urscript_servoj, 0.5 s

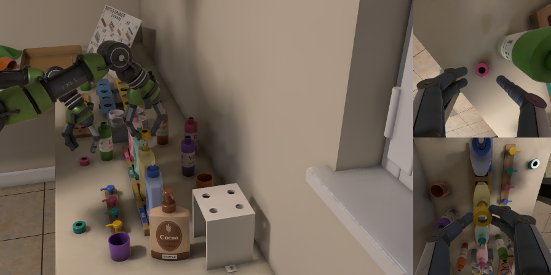R joints -19 15 93 -9 -70 -166, 594 -61 213, -2 0 -100, -100 -9 2, 25, tips 0 -22 145, 12 20 147, -12 20 147. L joints 1 -14 100 26 -56 136, 424 187 63, -2 1 -100, 82 -57 -2, 51, tips 0 35 145, 12 -34 146, -12 -33 146. Torso joints 837. Base. Camera 431 -1274 812, 24 86 -45, 96 -27 0
servoj([-0.3316, 0.2647, 1.6257, -0.1611, -1.2293, -2.8933]) # right
rq_move(204) # right
set_thumb([0.000, -0.022, 0.145]) # right
set_index([0.012, 0.020, 0.147]) # right
set_middle([-0.012, 0.020, 0.147]) # right
servoj([0.0104, -0.2394, 1.7528, 0.4474, -0.9784, 2.3784]) # left
rq_move(152) # left
set_thumb([0.000, 0.035, 0.145]) # left
set_index([0.012, -0.034, 0.146]) # left
set_middle([-0.012, -0.033, 0.146]) # left
set_torso([0.837])
set_base([0.000, 0.000, 0.0000])

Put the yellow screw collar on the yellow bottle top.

servoj([-0.3411, 0.2654, 1.5494, -0.1928, -1.1716, -2.8795]) # right
rq_move(233) # right
set_thumb([0.000, -0.013, 0.142]) # right
set_index([0.012, 0.013, 0.145]) # right
set_middle([-0.012, 0.012, 0.144]) # right
rq_move(151) # left
set_middle([-0.012, -0.034, 0.146]) # left
set_base([0.000, 0.000, -0.0003])
